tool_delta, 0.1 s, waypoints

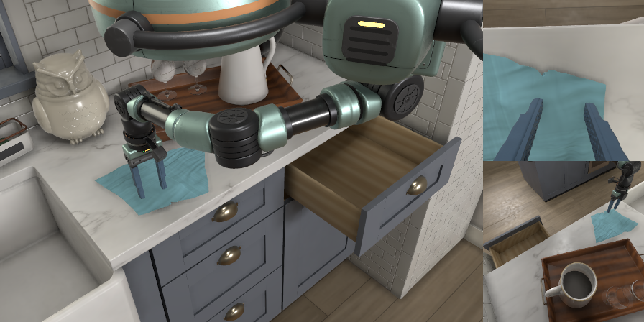R -246 735 817, 0 100 0, -83 0 -55, 46. Camera 1695, -3 63 78, 100 4 0

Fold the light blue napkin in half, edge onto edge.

R441544485500500471500
